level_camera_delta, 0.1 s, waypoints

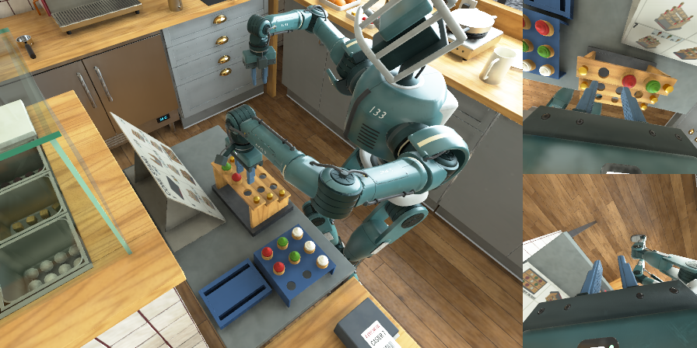R -17 748 1075, -1 100 -1, 95 1 31, 29. L -56 756 625, 0 100 -1, -61 0 79, 42. Base. Camera 966, -1 77 64, 100 1 0

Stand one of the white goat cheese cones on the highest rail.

R500500500501500499500 L570530440501500500500 B500500500
